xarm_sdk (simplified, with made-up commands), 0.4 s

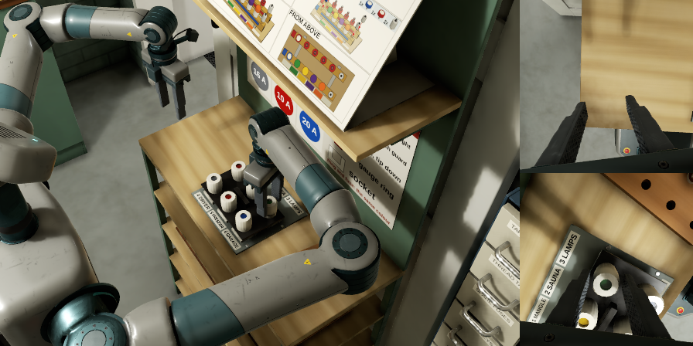R 565 -20 72, 0 0 -100, -96 -29 0, 47. L 528 355 116, 0 0 -100, 16 -99 0, 56. Base. Camera 54 -696 1202, 37 52 -77, 81 -59 -1
right.set_servo_cartesian([564.6, -19.9, 71.6, -179.9, -0.1, -73.1])
right.set_gripper_position(312)
left.set_servo_cartesian([527.9, 355.3, 116.3, 179.9, -0.3, 9.0])
left.set_gripper_position(372)
base.move(0.0, 0.0, 0.0)

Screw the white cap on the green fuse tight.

right.set_servo_cartesian([563.9, -19.7, 71.8, -180.0, -0.1, -14.2])
left.set_servo_cartesian([528.0, 355.3, 116.2, 179.9, -0.3, 9.0])
